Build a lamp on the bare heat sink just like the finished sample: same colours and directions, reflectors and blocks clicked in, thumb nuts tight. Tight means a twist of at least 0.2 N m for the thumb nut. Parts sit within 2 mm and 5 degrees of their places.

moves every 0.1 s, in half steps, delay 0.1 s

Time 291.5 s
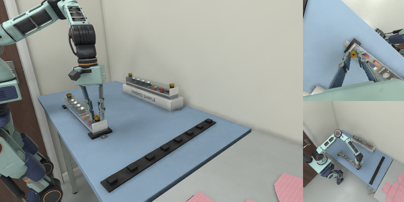C521 R446573406501600500401501510024e403470475

R498500499500610500500
R498498499500614500500e507530514
R498498499502614501500
R500498500502614501500e505528511
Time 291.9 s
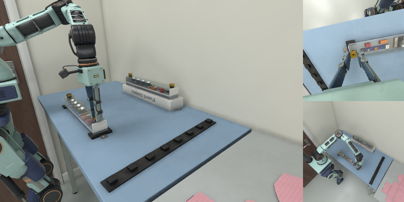C521 R446573406501600500441500581024e404476479

R500498500501612503500
R499498502499612502500
R499498502500600500500e504520508
R500500500500580500500
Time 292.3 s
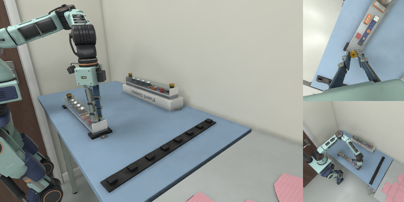C521 R446573406500600500531500595024e405483481

R500498500500554500500
R500498500500522500500
hold
hold
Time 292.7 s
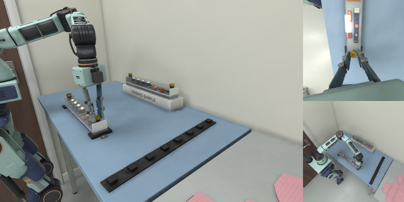C521 R446573406500600500560500580024e406484482

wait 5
R500496500500500500510
R500496500500500500509
hold
hold
